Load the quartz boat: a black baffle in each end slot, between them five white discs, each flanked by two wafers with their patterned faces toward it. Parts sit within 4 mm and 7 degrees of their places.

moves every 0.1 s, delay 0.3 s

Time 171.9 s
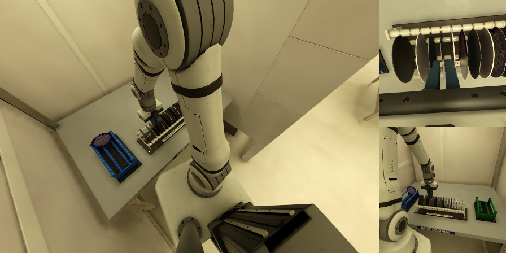C558 R452641346498600500568501574008e498517298

R460480489500524499500
R449490486500531499500
R444496484500535500500
R443499483500537500500
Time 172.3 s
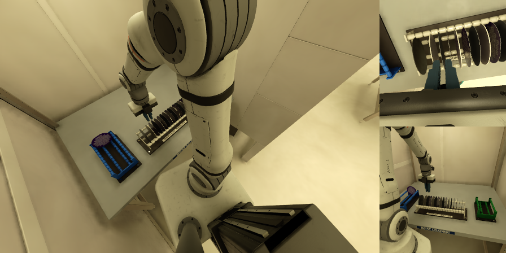C558 R443629344499600500581501558008e500516294

R443500483500538500500
R442501483500538500500
R442501483500537501500
R443501484500537501500
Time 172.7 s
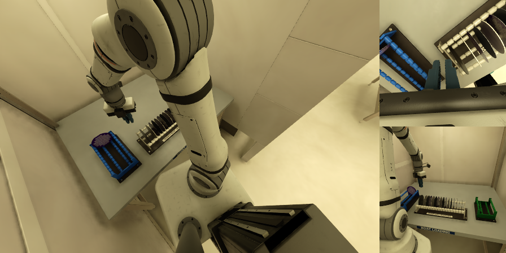C558 R420628337500600501599500511008e488519296

R444502484500537501500
R445506484499536500500
R454514486499530500500
R467522491500521501500
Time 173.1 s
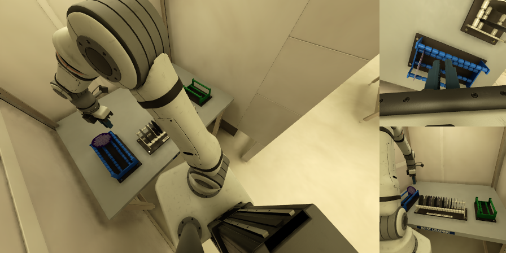C558 R397628330500600501592501460008e472525297

R482527495500512501500
R493529498500505501500
R498526500
R501521500
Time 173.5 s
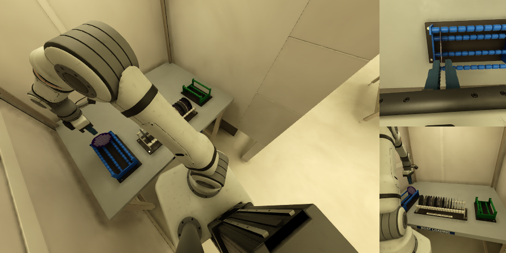C558 R383636326500600500575501433008e460533299

R501513500500500500500
R501507500
R500502500
R500500500
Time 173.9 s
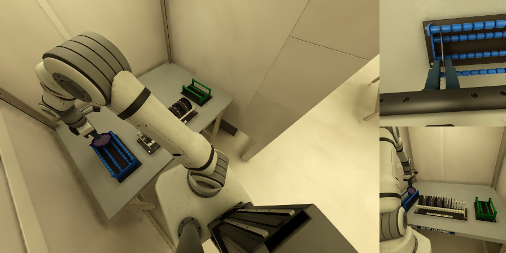C558 R382645326499600500574501432008e456536300

hold
hold
R500500500500500500492
hold
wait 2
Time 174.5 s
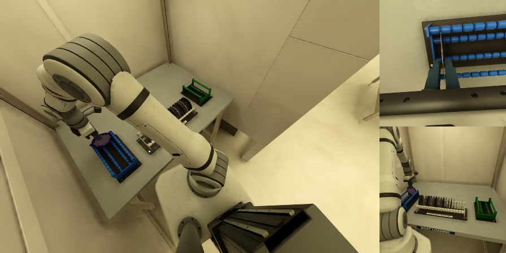C558 R382645326500600500574501432008e456536300

hold
hold
hold
R500495500
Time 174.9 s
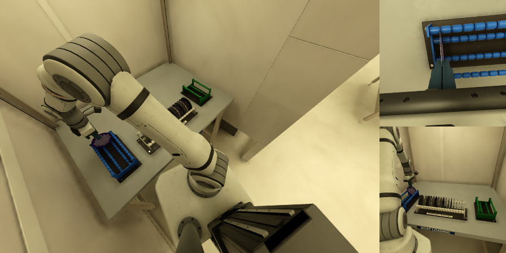C558 R382646326499600501574501432000e456536300

R500488500
R500473500
R500456499
R501445499
R501444500
R505452501500496500500
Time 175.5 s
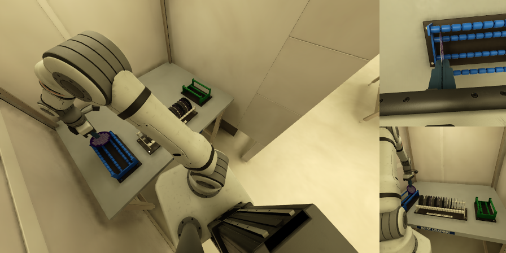C558 R382638326499600500574501432000e460533298

R512463502500490500500
R525475504500482500500
R536485506500473500500
R543493507500468500500
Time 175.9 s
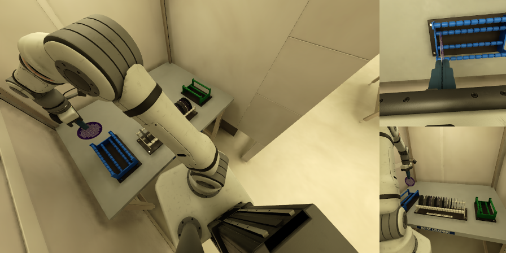C558 R383617326499600501576501435000e468527296

R546498507500465499500
R547500507500465499500
R546500508500465500500
R547499508500465500500
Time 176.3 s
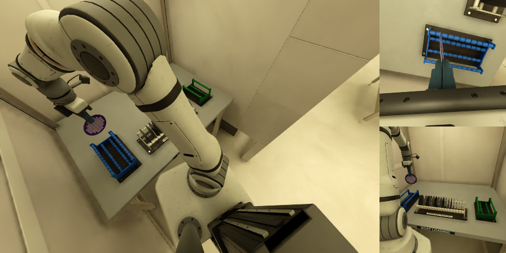C558 R398612328499600501595501468000e481521294

R547499507500464499500
R546500507500464499500
R546501507500465500500
R544507507500467500500
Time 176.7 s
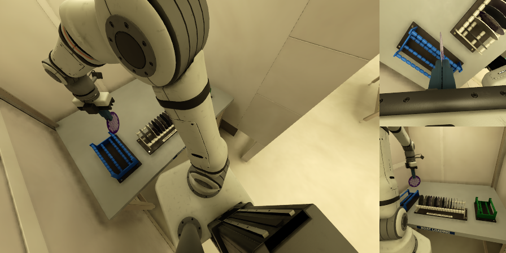C558 R417612332499600501599501517000e495516290

R540516506500470500500
R529528505501477499500
R517539503501487499500
R507544501500494499500
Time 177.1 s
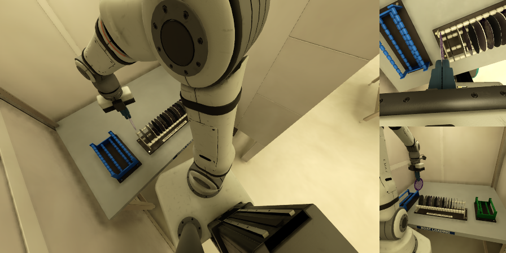C558 R435614334499600500579501561000e505514287

R502544501
R500536501500500500500
R500528500
R500517499
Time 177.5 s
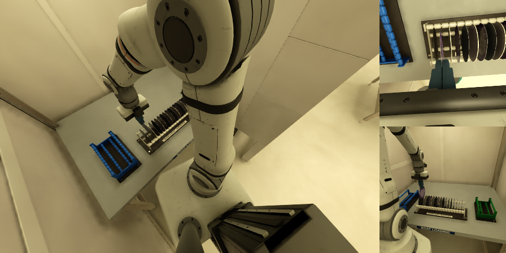C558 R442629335500600500567500574000e500515291

R500509499
R500503500
hold
hold
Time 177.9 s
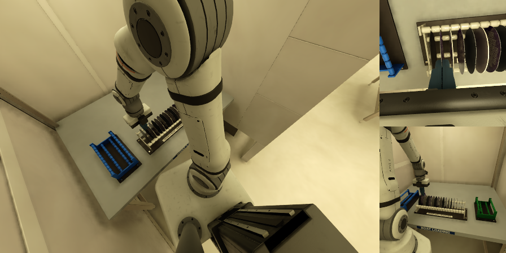C558 R442640335500600500568500574000e495517295

R500500500
hold
R500501500
R500503500
R500505500500500501500
R500506499
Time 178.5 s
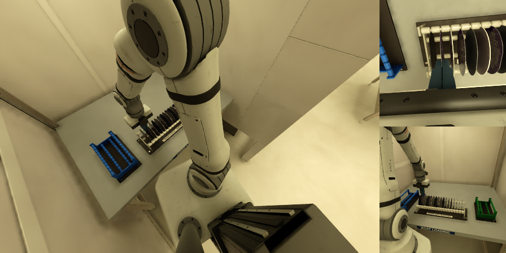C558 R442640336500600501568500574000e495517295

R500506500
R500506500
R500506500
R500506500
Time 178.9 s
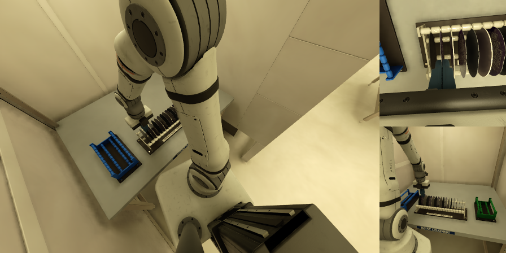C558 R442642335499600501568500574000e494517296

R500504500
R500502500
hold
hold
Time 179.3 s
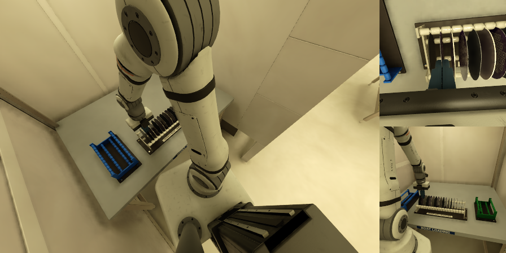C558 R442645335499600500568500574000e492518297

R500500500500499500510
R500500500500499500509
R500500500500500500500
hold
hold
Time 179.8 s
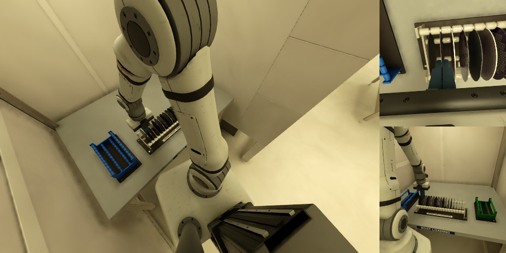C558 R442645335499600500567500574000e492518297

R500496500
R500490500
R500480500
R500471500
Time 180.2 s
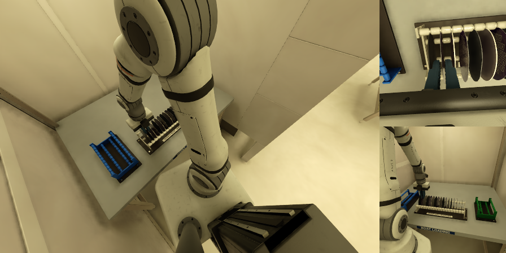C558 R442645335499600500567500574008e493518297

R500467500
R500469500
R500479500
R500490500
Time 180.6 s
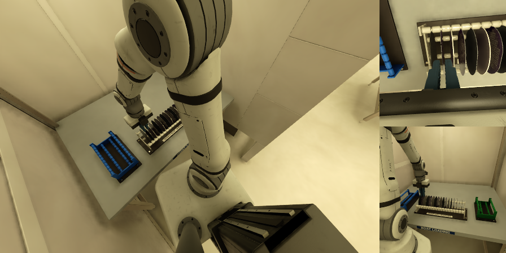C558 R442636335499600501567500574008e499516292

hold
hold
R500499500500500500540
R501489498500500500540
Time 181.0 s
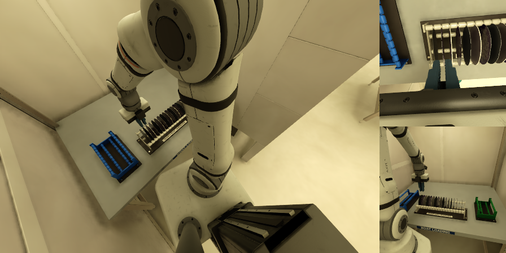C558 R442629335499600500568500574008e502515290

R503478497500500500540
R505468495500500500540
R506465495500500500540
R506465495500500500540
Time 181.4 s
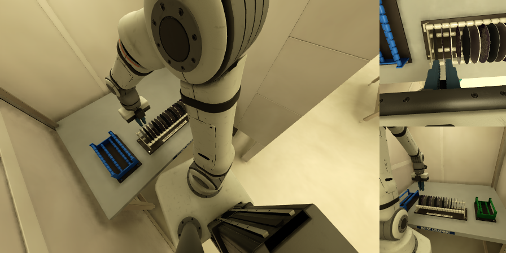C558 R442625335499600500568500574018e505514288

R505469495500500500540
R504476496500500500540
R503484497499500500540
R501492499499500500540
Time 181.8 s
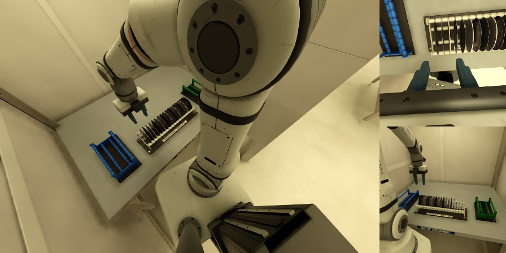C558 R445611333499600501568500574054e513513281

R500497500500500499538
hold
R500500500
hold
